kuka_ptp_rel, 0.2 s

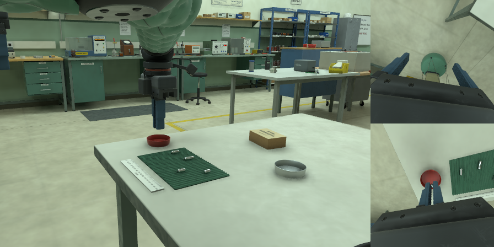R joints 93 24 -99 79 -86 83 -114, 906 -46 54, -1 -1 -100, -20 -98 1, 7. L joints 94 51 -81 125 99 -98 75, 618 176 202, 0 0 -100, 0 -100 0, 110. Torso joints 617. Camera 474 -636 250, 64 72 -26, 75 -66 1

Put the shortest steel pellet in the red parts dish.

R: PTP_REL {A1 0.54, A2 -0.43, A3 -0.78, A4 -0.48, A5 0.68, A6 -0.43, A7 -0.19}
R: GRIP(0.0)
L: PTP_REL {A1 0.24, A2 -0.01, A3 0.21, A4 -0.13, A5 0.36, A6 -0.25, A7 -0.03}
SET_torso({t1 -4.2})
